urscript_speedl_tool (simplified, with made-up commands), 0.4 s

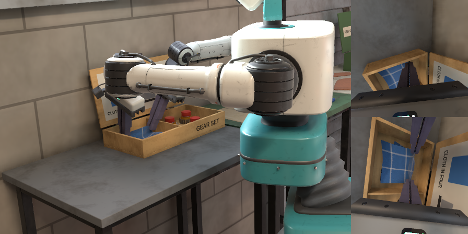R -100 443 1501, -40 91 10, -68 -37 63, 3. L -180 441 1417, -10 90 42, -67 -37 64, 3. Base. Camera 486, -1 27 96, 100 5 0

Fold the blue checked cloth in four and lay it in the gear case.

right: speedl(in_tool([-0.006, -0.006, 0.020, 0.01, 0.00, 0.02]), a=5)
right: rq_move(223)
left: speedl(in_tool([0.004, -0.005, 0.020, -0.01, -0.01, 0.00]), a=5)
left: rq_move(222)
set_base([0.000, 0.000, 0.000])
